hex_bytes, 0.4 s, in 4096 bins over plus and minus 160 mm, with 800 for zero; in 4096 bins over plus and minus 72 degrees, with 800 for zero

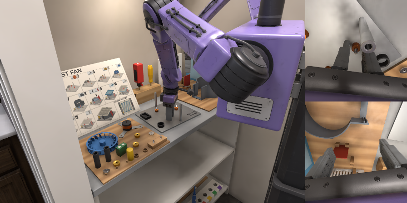R 207 350 1137, 0 100 0, -55 0 -84, 94. L 59 495 849, -4 100 1, -31 0 -95, 28. Base. Camera 522, -2 44 90, 100 5 0

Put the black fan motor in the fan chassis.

8008008008008008000006C68E25EA806814882B37800800800
